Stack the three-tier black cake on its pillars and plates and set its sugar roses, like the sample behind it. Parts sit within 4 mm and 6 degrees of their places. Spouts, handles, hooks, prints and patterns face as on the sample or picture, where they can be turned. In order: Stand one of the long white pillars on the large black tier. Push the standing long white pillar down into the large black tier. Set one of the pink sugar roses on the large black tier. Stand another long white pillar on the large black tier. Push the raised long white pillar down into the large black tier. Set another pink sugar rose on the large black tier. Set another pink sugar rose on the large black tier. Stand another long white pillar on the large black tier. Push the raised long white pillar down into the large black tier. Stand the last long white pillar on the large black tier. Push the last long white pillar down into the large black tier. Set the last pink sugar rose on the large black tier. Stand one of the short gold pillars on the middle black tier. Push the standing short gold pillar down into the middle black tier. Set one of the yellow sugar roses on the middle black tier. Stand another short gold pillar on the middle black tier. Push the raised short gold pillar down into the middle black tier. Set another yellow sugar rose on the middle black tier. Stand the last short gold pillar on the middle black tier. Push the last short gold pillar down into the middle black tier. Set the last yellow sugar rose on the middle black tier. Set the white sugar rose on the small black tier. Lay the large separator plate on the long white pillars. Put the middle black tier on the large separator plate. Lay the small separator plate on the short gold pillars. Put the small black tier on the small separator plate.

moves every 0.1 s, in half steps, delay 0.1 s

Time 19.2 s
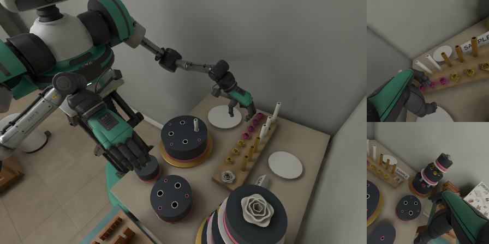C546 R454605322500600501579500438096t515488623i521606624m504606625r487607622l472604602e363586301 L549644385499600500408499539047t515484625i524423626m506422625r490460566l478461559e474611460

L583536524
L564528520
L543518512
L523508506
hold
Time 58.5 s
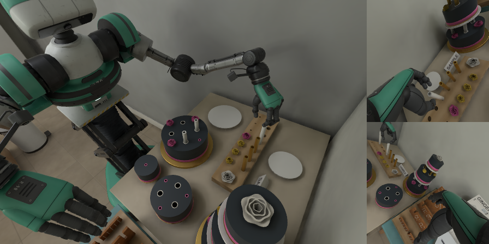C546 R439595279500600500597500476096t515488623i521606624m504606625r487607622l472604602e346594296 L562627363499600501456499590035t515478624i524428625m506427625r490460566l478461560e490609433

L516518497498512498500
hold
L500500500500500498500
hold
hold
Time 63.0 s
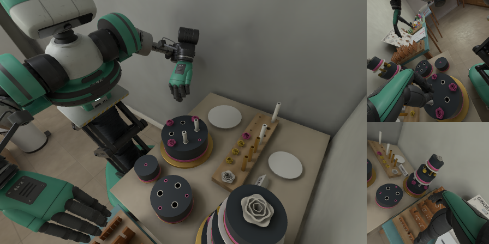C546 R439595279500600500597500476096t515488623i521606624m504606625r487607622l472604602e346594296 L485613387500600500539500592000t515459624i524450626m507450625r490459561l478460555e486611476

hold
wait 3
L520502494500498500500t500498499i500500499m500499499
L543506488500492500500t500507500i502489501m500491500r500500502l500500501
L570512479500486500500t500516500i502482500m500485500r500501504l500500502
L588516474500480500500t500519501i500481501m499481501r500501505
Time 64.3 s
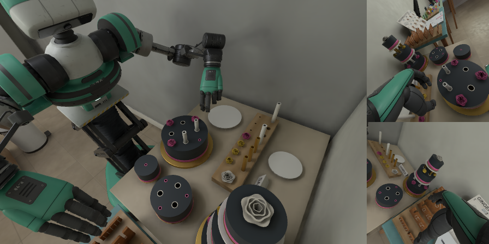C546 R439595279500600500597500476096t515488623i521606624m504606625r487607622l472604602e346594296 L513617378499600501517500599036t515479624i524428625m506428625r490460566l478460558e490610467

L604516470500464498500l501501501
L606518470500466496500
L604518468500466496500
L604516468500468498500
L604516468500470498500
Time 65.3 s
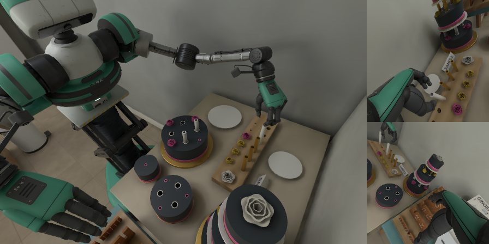C546 R439596279500600500597500476096t515488623i521606624m504606625r487607622l472604602e346594296 L562627363499600500467500594036t515479624i524428625m506428625r490460566l479461559e496599439

hold
hold
hold
hold
L500518500t500495500i500504500m500505500
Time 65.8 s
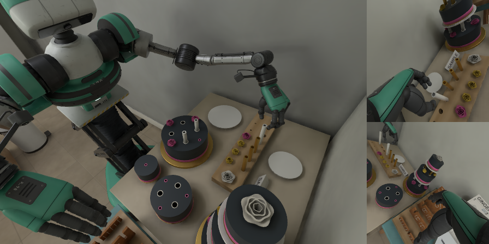C546 R439595279500600500597500476096t515488623i521606624m504606625r487607622l472604602e346594296 L565629362500600500463500593036t515479624i524428625m506428625r490460566l479461559e495599438

L500538500500500498500
L498548500i500504500m500505500
L500540500t500496500i500504500m500505500
L500524500i500504500m500505500
Lt500497500i500504500m500505500
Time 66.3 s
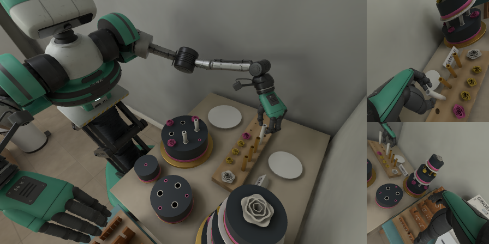C546 R439595279500600500597500476096t515488623i521606624m504606625r487607622l472604602e346594296 L565638362500600500463500593024t515473624i524433625m506435625r490460566l479461559e494602438

Lt500496500i500504500m500505500
Li500504500m500505500
Lt500496500i500505500m500505500
L500500500t500496500i500505500m500505500
Lt500496500i500505500m500505500
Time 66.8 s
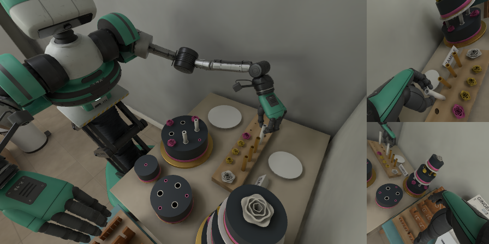C546 R439595279500600500597500476096t515488623i521606624m504606625r487607622l472604602e346594296 L565639362501600500463500593012t515468624i524440625m506442625r490460566l479461559e494602438

Lt500501500i500505500m500503500
Lt500497499i499501499m500501499
L500496500t500492498i499502499m500503498r500499499l500500499
L500480500t501487496i499502498m500504497r500500497l500500497
L500458500t501488496i499504498
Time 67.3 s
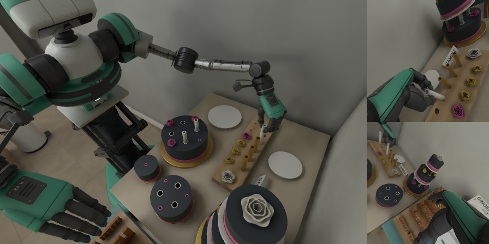C546 R439596279500600500597500476096t515488623i521606624m504606625r487607622l472604602e346594296 L565638362501600500463500593009t515467624i524442625m506444625r490460565l479461559e494602438

L498442500500502500500i499506498m500506497r500500497
L496432502500506500500t501490497r500500497l501499498
L486418503500512500500r500500497l501499498
L473406509500518502500r500500497l501499498
L453406512500522502500t501489497m499506498r500500497l500500498
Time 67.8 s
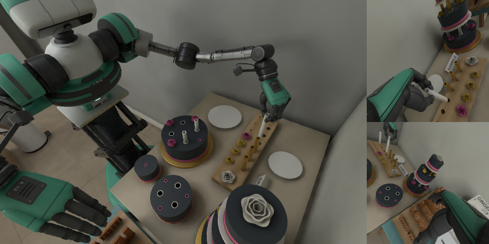C546 R439595279500600500597500476096t515488623i521606624m504606625r487607622l472604602e346594296 L563622362501600500468500595008t515466624i524442625m507445625r490460561l479460555e496598438

L434414520500524502500
L418432526500526500500r500499498l500500498
L406450529500526502500e499516550
L398466530500526502500
L395476532500524502500r499499499l500499499
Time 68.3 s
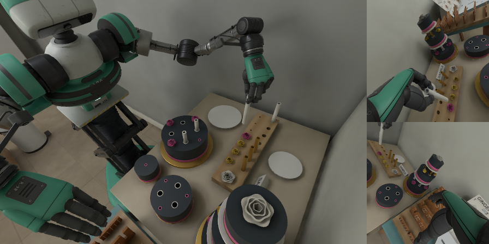C546 R439595279500600500597500476096t515488623i521606624m504606625r487607622l472604602e346594296 L544604369501600500489500599007t515466624i524442625m506446625r491459558l479460552e497597446

L393482532500524502500
L393484532500524504500
L393486532500524504500r500499499l500499499
L393486532500524504500
L393490532500524502500
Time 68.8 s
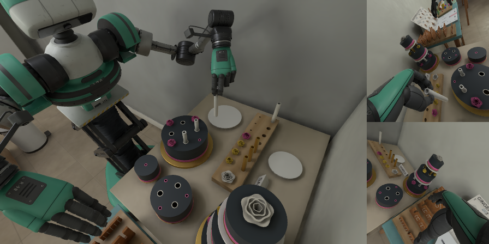C546 R439596279500600500597500476096t515488623i521606624m504606625r487607622l472604602e346594296 L517600377502600500509500600007t515466624i524442625m506446625r490458556l478458551e494604458

L393494532500524502500
L395508532500524504500
L398522530502524504500
L418544526502524502500
L439560518500522502500
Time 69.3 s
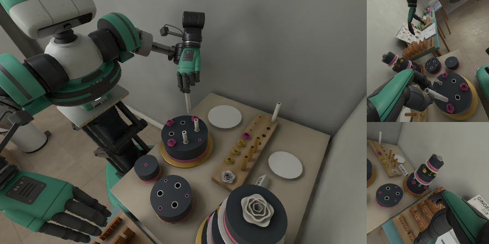C546 R439595279500600500597500476096t515488623i521606624m504606625r487607622l472604602e346594296 L494601384501600500528500596007t515466624i524442625m506446625r490458556l478458551e490609467

L465562511500516502500
L484548505500510502500
L496526500
hold
hold
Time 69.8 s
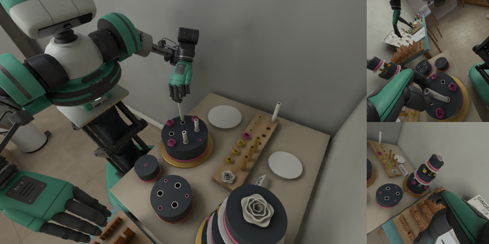C546 R439595279500600500597500476096t515488623i521606624m504606625r487607622l472604602e346594296 L485613387501600500539500592007t515466624i524442625m506446625r490458556l478458551e485614474

hold
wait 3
L502510502498500502500
L504518502494500505500
L504518502
L500510500
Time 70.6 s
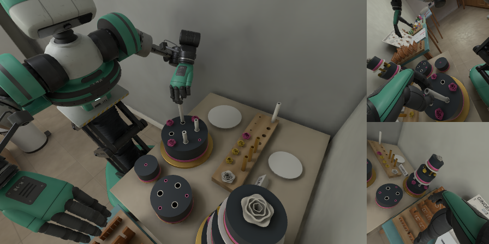C546 R439595279500600500597500476096t515488623i521606624m504606625r487607622l472604602e346594296 L486615387499600498539503592007t515466624i524442625m506446625r490458556l478458551e483616475

L500506500
L500508500
L500510500
L500510500
hold
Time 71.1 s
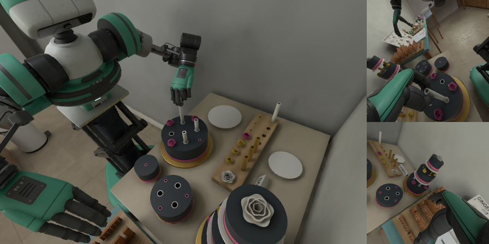C546 R439595279500600500597500476096t515488623i521606624m504606625r487607622l472604602e346594296 L486617387499600497539503592007t515466624i524442625m506446625r490458556l478458551e482616476

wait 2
Lt500495499i499503499m500502499
L500502500t500501500i500501500m500501500
L500498500i500499500m500499500
L500494500t500501500i500498500m500498500
L498478500t500501500i500497500m500497500
L498462500t500502500i500497500m500497500
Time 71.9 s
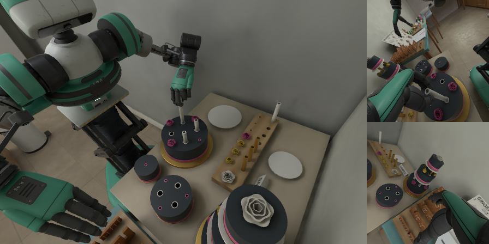C546 R439596279500600500597500476096t515488623i521606624m504606625r487607622l472604602e346594296 L486617387498600498539503592011t515468624i524440625m506444625r490458556l478458551e482616476

L498458496t500506500i500494500m500490500r500500503l500502503
L495466490502500500500t500504500r500501504l500501503
L490480481504500498500r500502508l501502506
L486490475504500498500l500500504
L488498483l500500503
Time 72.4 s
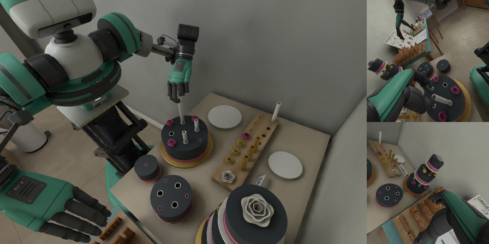C546 R439595279500600500597500476096t515488623i521606624m504606625r487607622l472604602e346594296 L484609384500600499539501592024t515473624i524434625m506434625r490460562l478460555e486613471

Lr500500502l500500502
L500500500r500500502
hold
Ll500500501
R500500500
hold
Ll501501501
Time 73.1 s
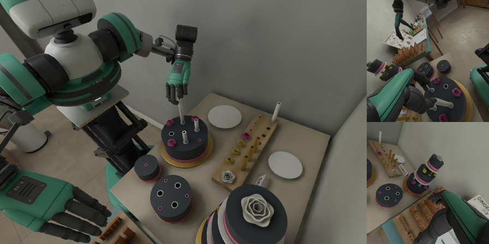C546 R439596279500600500597500476096t515488623i521606624m504606625r487607622l472604602e346594296 L483609383500600500539500592024t515473624i524434625m506434625r490460566l478460559e487613468

hold
L498510500
L498520500502500500500
L498528500
L500532500
L500546500
L502554500
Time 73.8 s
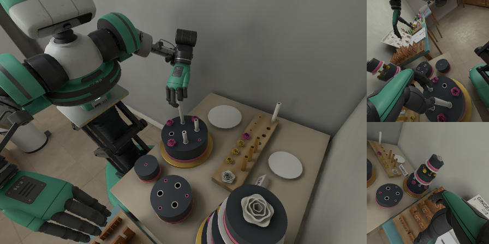C546 R439595279500600500597500476096t515488623i521606624m504606625r487607622l472604602e346594296 L483613383500600500539500592023t516472624i524434625m506434625r490460566l479461560e486615470

L502560502t499502501e476524522
L502560502
L500558500t498503501
L500554500
L500546502
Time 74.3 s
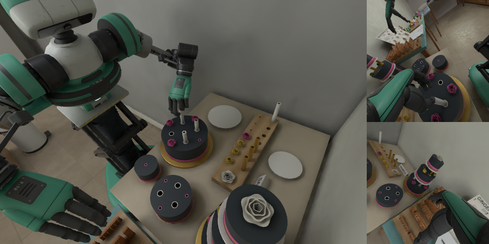C546 R439595279500600500597500476096t515488623i521606624m504606625r487607622l472604602e346594296 L483625383500600501539499592023t516472624i524434625m506434625r490460566l479461560e481619474

L502536502t499503501
L502522500
hold
hold
Lt499504501
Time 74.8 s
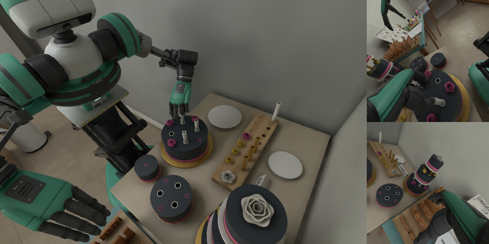C546 R438595280500600500597500476096t515488623i521606624m504606625r487607622l472604602e346594296 L483630383500600501539499592023t515472624i524434625m506434625r490460566l479461560e480620476

L502514500t499507501i499497500m500497500
L502504500t499511501i499494500m500494500
L504490500498498500500t499512501i500494500
L510472501498490500500t499511501
L520460502498482500500t500502500
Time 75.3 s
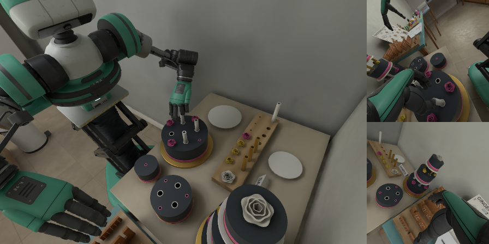C546 R439596279500600500597500476096t515488623i521606624m504606625r487607622l472604602e346594296 L483630382500600501539499592036t515480625i523429625m506429625r490460566l479461560e480620475

L545464506500472500500t501497499
L573476507500466500500t501495499
L589490508500460500500
L591500508500460498500
L589502508500460498500
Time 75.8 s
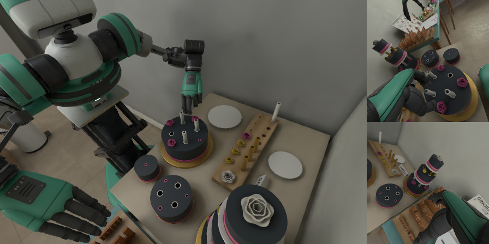C546 R439595279500600500597500476096t515488623i521606624m504606625r487607622l472604602e346594296 L496623384499600500515500599037t515479624i524427625m506428625r490460566l479461560e482616476

L583502508500460498500
L579504509500460498500
L577504509500460498500
L577504507500460498500
L575504507500458498500
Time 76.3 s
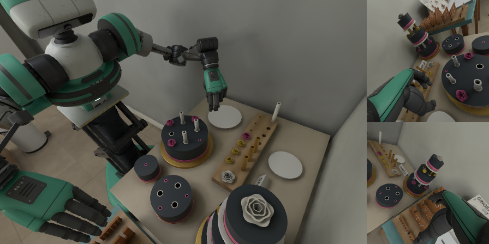C546 R439595279500600500597500476096t515488623i521606624m504606625r487607622l472604602e346594296 L518623386500600500480500598036t515479624i524427625m506428625r490460566l479461560e484614477

L573504507502458498500
L573504507502460500500
L573504505500460498500
L573504505500460498500
L573504507500460498500
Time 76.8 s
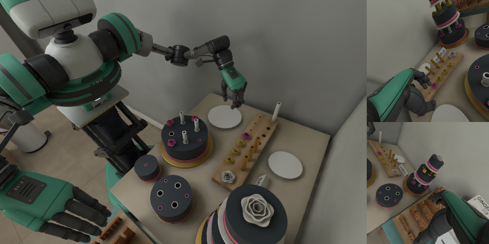C546 R439595279500600500597500476096t515488623i521606624m504606625r487607622l472604602e346594296 L537624387499600500446499584036t515479624i524427625m506428625r490460566l479461560e486613473

L575502507500460498500
L577504507500460498500
L579504507502460498500
L579504507502460498500
L581504509500460498500
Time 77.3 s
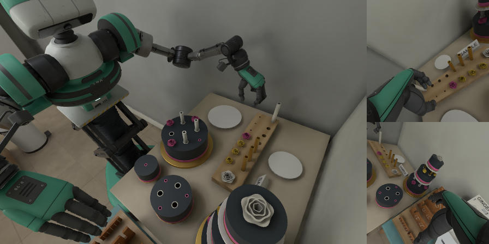C546 R439595279500600500597500476096t515488623i521606624m504606625r487607622l472604602e346594296 L557625389500600500420500560036t515479624i524427625m506428625r490460566l479461560e490611465

L587504508500460498500
L591506508500460498500
L595510507502462498500
L591514508502464498500
L565518506502472498500
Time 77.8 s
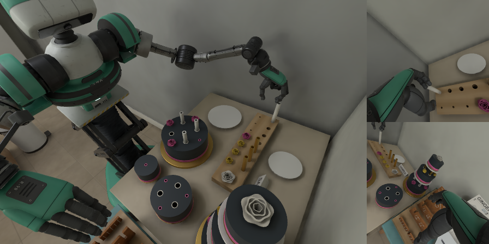C546 R439595279500600500597500476096t515488623i521606624m504606625r487607622l472604602e346594296 L579627391499600500404499529036t515479624i524427625m506428625r490460566l479461560e494605451

L532518503500480498500
L510512501
hold
hold
hold
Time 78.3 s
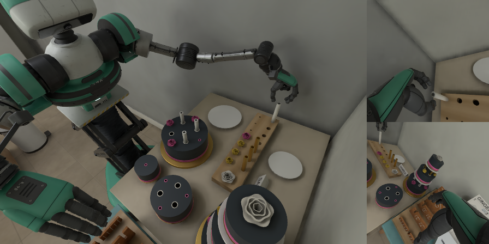C546 R439595279500600500597500476096t515488623i521606624m504606625r487607622l472604602e346594296 L588630391500600500401500515036t515479624i524427625m506428625r490460566l479461560e496600443

hold
L500518500t500496500i500505500m500505500
L502536500500498498500
L500546500t500496500i500505500m500505500
L500540500t500496500i500505500m500505500
L498524502t500496500i500505500m500505500
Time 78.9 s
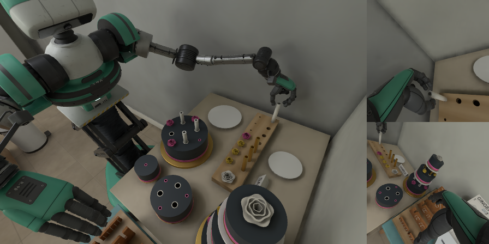C546 R439596279500600500597500476096t515488623i521606624m504606625r487607622l472604602e346594296 L589636391501600500401501514028t515475624i524432625m506432625r490460566l479461560e495602443

L500508500t500496500i500505500m500505500
Lt500496500i500505500m500505500
Lt500496500i500505500m500505500
Lt500496500i500506500m500505500
Lt500496500i500506500m500505500
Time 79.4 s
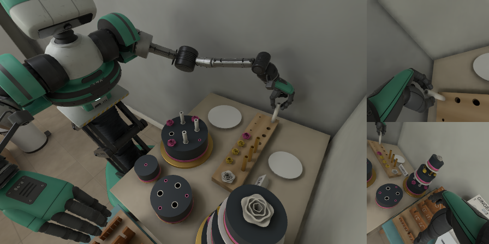C546 R439595279500600500597500476096t515488623i521606624m504606625r487607622l472604602e346594296 L589639391501600500401501514015t515470624i524440626m506440626r490460566l479461560e494603443

Lt500496500i500506500m500505500
Lt500499500i499502500m500501500
Lt500494498i499502498m500502498r500500499l500500499
L500496500t501490497i499504498m500503498r500500497l500500498
L500478500t501487496i499505498m500505497l501500497
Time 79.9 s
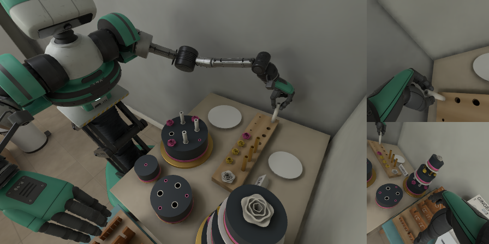C546 R439595279500600500597500476096t515488623i521606624m504606625r487607622l472604602e346594296 L589639391501600500401501514010t515469625i524444626m506444626r490460566l479461560e494603443

L498456500i499506498r500500497
L496436500500502500500i498507498m500506498r500500497l501499497
L488428499r500500497
L463424493500504500500r500500497l500500498
L434426486500504500500m499506497r500500497l500500498
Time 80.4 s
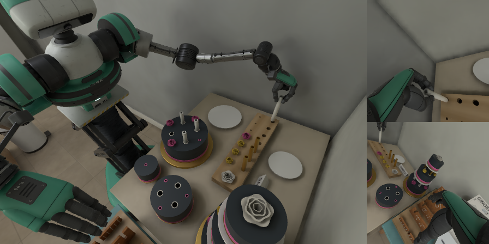C546 R439595279500600500597500476096t515488623i521606624m504606625r487607622l472604602e346594296 L587628391501600500401501515008t515467624i524444626m507444626r490460561l479460555e496600444

L410438482500506502500
L396452482500506502500r500499497l500499498
L388464478500506502500
L386468479500506502500e488522523
L386470479500506502500r499499499l500499499e492516517
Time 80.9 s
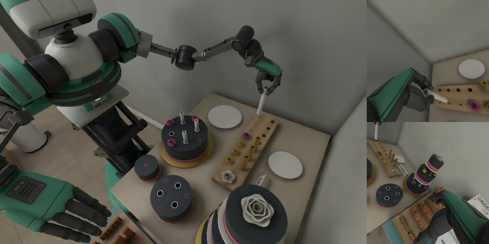C546 R439596279500600500597500476096t515488623i521606624m504606625r487607622l472604602e346594296 L565614387501600500402501519007t515467624i524445626m506444625r491460558l479460552e494606451

L388470478500506502500
L386472479502506504500
L386468479500506504500r500498499
L386468479500508502500e499504486
L387466476500508502500e517466510
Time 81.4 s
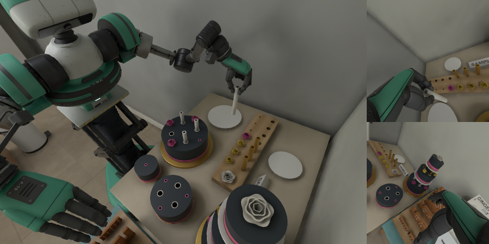C546 R439596279500600500597500476096t515488623i521606624m504606625r487607622l472604602e346594296 L537606382501600500403501524007t515467624i524445626m506444625r490459557l478458552e491610453

L387466476500508502500e535422531
L388466480500506502500e539396535
L386470482500506504500e534394519
L386470481500506504500e526396498
L384478479500506504500e521406486
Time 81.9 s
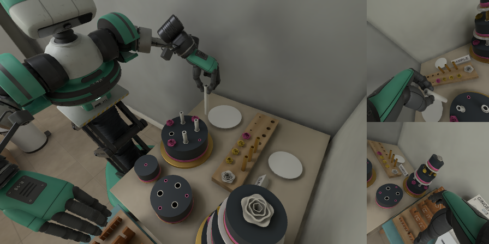C546 R439595279500600500597500476096t515488623i521606624m504606625r487607622l472604602e346594296 L508598377502600500405502530007t515467624i524445626m506444625r490457556l478458551e498593457

L384488479498508504500e511418471
L390510480500508504500e507444463
L400532481500508502500e502468460
L422562485500506502500e502478476
L447578491500506502500e501480494
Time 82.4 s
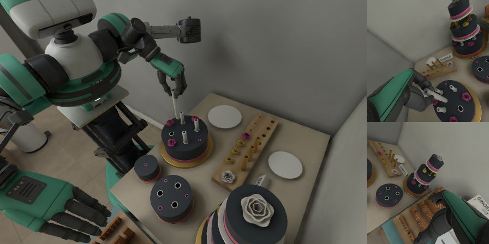C546 R439595279500600500597500476096t515488623i521606624m504606625r487607622l472604602e346594296 L480598373501600501407501536007t515467624i524445626m506444625r490457556l478458551e501576450

L474574496500504502500e500482504
L490554499e501486508
L498530500e501492506
hold
hold
